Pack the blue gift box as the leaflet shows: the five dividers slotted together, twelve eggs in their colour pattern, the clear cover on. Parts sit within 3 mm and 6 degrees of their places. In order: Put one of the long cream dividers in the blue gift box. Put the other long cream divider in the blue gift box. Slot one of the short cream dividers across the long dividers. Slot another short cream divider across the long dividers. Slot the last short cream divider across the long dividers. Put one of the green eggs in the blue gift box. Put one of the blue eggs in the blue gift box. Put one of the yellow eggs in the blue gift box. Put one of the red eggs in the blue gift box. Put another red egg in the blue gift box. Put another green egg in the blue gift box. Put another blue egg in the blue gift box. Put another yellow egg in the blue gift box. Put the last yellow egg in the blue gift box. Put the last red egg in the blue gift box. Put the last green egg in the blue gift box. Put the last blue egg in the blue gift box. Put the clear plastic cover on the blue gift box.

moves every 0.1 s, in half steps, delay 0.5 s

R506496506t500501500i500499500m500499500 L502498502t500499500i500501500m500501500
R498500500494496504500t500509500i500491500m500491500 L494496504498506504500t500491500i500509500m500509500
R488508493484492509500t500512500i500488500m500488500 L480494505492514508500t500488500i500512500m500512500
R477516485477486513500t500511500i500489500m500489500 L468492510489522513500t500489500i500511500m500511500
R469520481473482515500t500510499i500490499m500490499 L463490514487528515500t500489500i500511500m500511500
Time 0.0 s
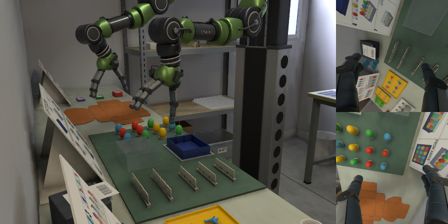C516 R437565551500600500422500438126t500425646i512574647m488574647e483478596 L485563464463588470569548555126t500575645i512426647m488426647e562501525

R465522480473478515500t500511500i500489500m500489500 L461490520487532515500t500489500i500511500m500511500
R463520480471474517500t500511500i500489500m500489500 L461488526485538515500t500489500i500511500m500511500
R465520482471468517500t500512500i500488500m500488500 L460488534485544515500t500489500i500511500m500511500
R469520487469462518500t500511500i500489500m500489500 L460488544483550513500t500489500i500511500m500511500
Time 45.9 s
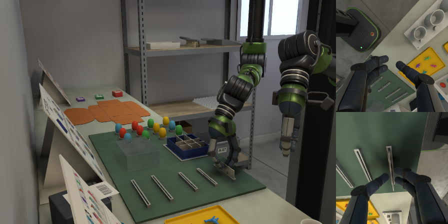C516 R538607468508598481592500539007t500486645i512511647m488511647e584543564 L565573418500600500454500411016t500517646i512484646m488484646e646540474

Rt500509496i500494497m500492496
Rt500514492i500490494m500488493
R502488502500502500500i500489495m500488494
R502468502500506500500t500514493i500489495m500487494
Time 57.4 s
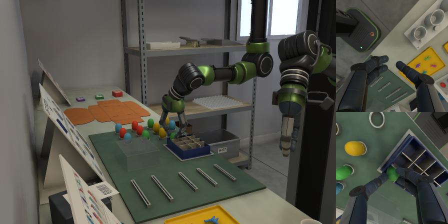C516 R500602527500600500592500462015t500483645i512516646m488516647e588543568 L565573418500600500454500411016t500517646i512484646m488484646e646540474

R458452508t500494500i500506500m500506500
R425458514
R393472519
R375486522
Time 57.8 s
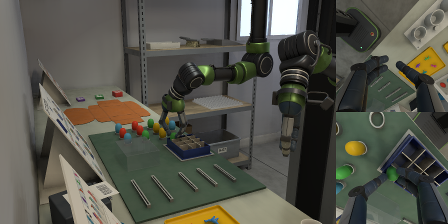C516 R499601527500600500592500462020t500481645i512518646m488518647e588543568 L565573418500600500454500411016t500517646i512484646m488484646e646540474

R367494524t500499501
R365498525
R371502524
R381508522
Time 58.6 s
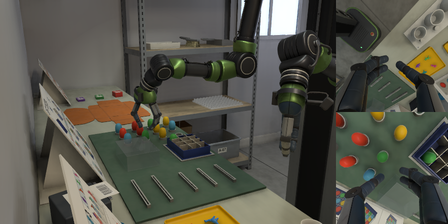C516 R468595532501600500592499462033t500474646i512524646m488524647e565541557 L565573418500600500454500411016t500517646i512484646m488484646e646540474

hold
R498508502
hold
hold
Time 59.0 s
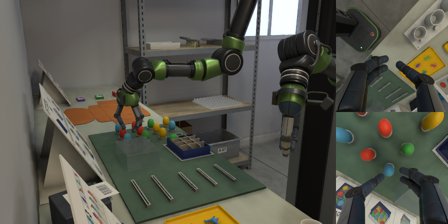C516 R454599535501600500592499462033t500474646i512524646m488524647e553537555 L565573418500600500454500411016t500517646i512484646m488484646e646540474

hold
R502498500
hold
hold
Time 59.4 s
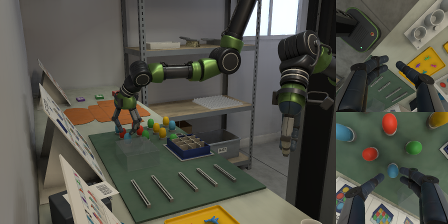C516 R454601535500600500592500462033t500474646i512524646m488524647e552537555 L565573418500600500454500411016t500517646i512484646m488484646e646540474

hold
R504496500
hold
hold
R502498502
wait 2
R502512500t500506500i500496501m500494500
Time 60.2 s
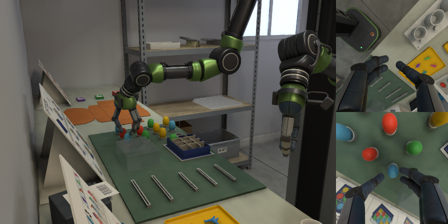C516 R454600535500600500592500462033t500474646i512524646m488524647e552537555 L565573418500600500454500411016t500517646i512484646m488484646e646540474

R502522500
R502524500t500506500i500495500
R500516500t500506500i500494500m500494500
Rt500506500i500494500m500494500
Rt500506500i500494500m500494500
Rt500500499i500494499m500499499
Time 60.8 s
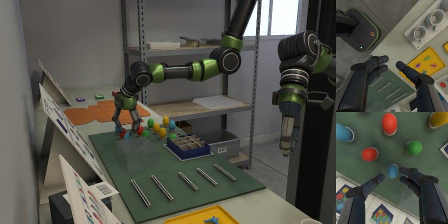C516 R454602535500600500592500462026t500478646i512522647m488521647e552537555 L565573418500600500454500411016t500517646i512484646m488484646e646540474

Rt500504499i500498499m500496499
Rt500508497i500496498m500494498
R502500502t500511496i500495498m500492498
R502496502i500493498m500491497
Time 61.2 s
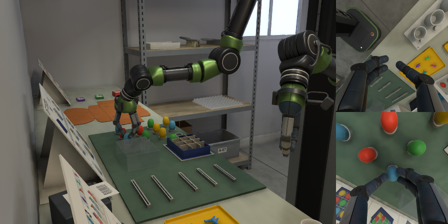C516 R454604535500600500592500462017t500483646i512517647m488517648e552537554 L565573418500600500454500411016t500517646i512484646m488484646e646540474

R502488502t500509497i500494498m500492497
R502464500t500507497i500495498
R506438498
R530414491t500507498
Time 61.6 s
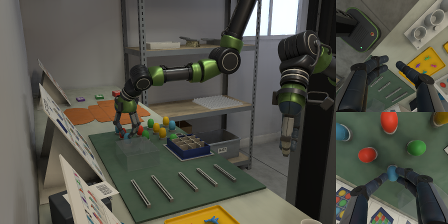C516 R454604535500600500592500462015t500484646i512516647m488517647e552537554 L565573418500600500454500411016t500517646i512484646m488484646e646540474

R557406483m500493498
R597428471
R624458462t500509497i500495498m500492497
R644484457i500494498m500491497
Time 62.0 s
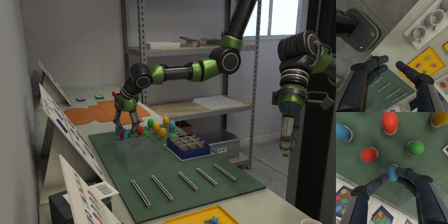C516 R454600535500600500592500462015t500484645i512515647m488517647e553537555 L565573418500600500454500411016t500517646i512484646m488484646e646540474

R652496455t500510496
R654502452
R648508455
R628522462
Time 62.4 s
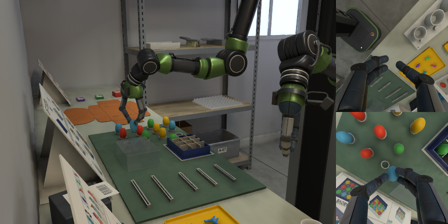C516 R466588531499600500592501462015t500484646i512515646m488517647e563540556 L565573418500600500454500411016t500517646i512484646m488484646e646540474

R601538471
R563550481
R534556490t500508497i500495498
R514554497t500506498i500496499m500492498
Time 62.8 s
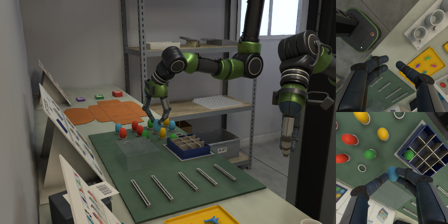C516 R490587523499600500592501462014t500484645i512515646m488517647e579543562 L565573418500600500454500411016t500517646i512484646m488484646e646540474

R506548500
R502538502
R502526502m500492497
R502516502
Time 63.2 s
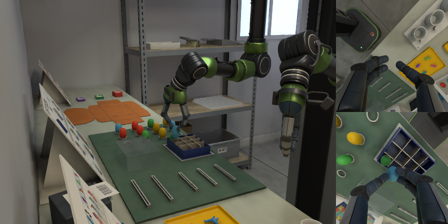C516 R502594520499600500592500462014t500484645i512515646m488517647e586543567 L565573418500600500454500411016t500517646i512484646m488484646e646540474

hold
hold
hold
hold
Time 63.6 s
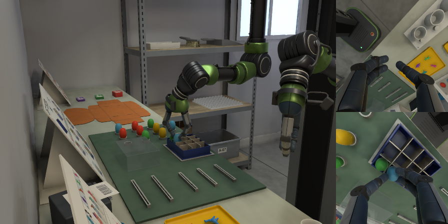C516 R503601520500600500592500462015t500484646i512516647m488517647e586543567 L565573418500600500454500411016t500517646i512484646m488484646e646540474

hold
hold
hold
hold
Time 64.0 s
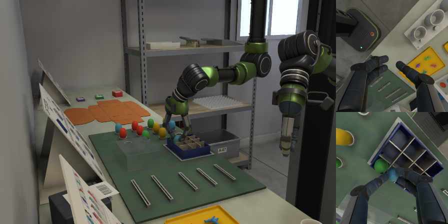C516 R503602519500600500592500462015t500484646i512515647m488517647e586543567 L565573418500600500454500411016t500517646i512484646m488484646e646540474

Rt500503499i500498499m500496499
R500498502t500501500i500499500m500499500
Rt500499500i500502500m500502500
R500494502t500497500i500503500m500503500
R500478504t500496500i500504500m500504500
R497460512t500492500i500508500m500507500
R486454537
R471458567i500505500m500503500
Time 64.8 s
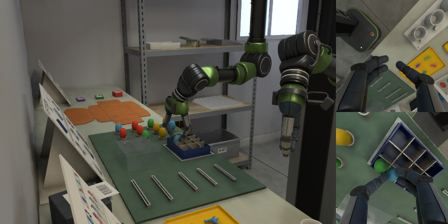C516 R503602520500600500592500462017t500483646i512516647m488518647e586543567 L565573418500600500454500411016t500517646i512484646m488484646e646540474

R459472594
R449486609
R449500613m500500499
R453510606
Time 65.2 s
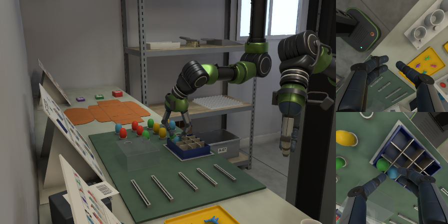C516 R501597523500600500592500462032t500475646i512524647m488524647e587543567 L565573418500600500454500411016t500517646i512484646m488484646e646540474

R462520586
R473528563
R486528539
R493524520
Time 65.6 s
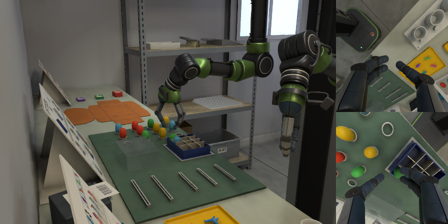C516 R493595539500600499592499462033t500474646i512525647m488524647e588543567 L565573418500600500454500411016t500517646i512484646m488484646e646540474

R498516508
hold
hold
hold
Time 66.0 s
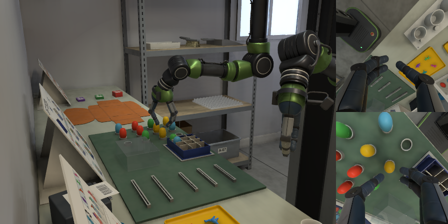C516 R489599549500600499592499462033t500474646i512525647m488525646e588543566 L565573418500600500454500411016t500517646i512484646m488484646e646540474

hold
R502512502t500506500i500494500m500495500
R502522502
R502524502t500506500
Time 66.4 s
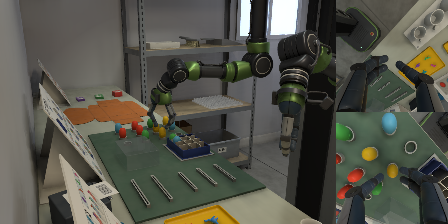C516 R488601549500600500592500462033t500474646i512525647m488525646e588543566 L565573418500600500454500411016t500517646i512484646m488484646e646540474

R500516500t500506500i500494500m500495500
Rt500506500i500494500m500495500
Rt500506500i500494500
Rt500502499i500499499m500499500
Rt500505498i500497499m500497499
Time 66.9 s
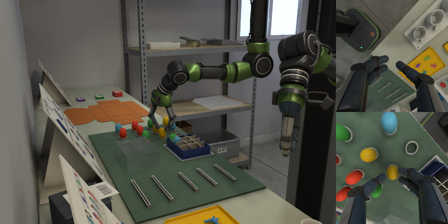C516 R488604550500600500592500462022t500480646i512519647m488520646e588543566 L565573418500600500454500411016t500517646i512484646m488484646e646540474

Rt500508496i500494497m500494498
Rt500510496i500492497m500493497
R502496502
R502488502m500492498
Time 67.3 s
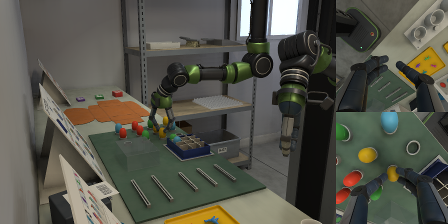C516 R488604550500600500592500462017t500483646i512517647m488518647e588543566 L565573418500600500454500411016t500517646i512484646m488484646e646540474

R502468500m500492498
R504446498
R509422486
R516408467
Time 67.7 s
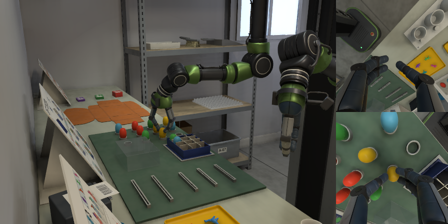C516 R488604550500600500592500462015t500484645i512516646m488518646e588543566 L565573418500600500454500411016t500517646i512484646m488484646e646540474

R531424436
R546450408
R555476387
R558492379
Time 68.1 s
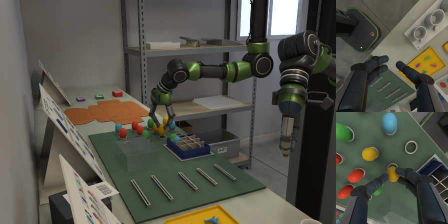C516 R489597549500600500592500462015t500484645i512516646m488518647e588543566 L565573418500600500454500411016t500517646i512484646m488484646e646540474

R558500375
R558508379
R549522397
R538536424
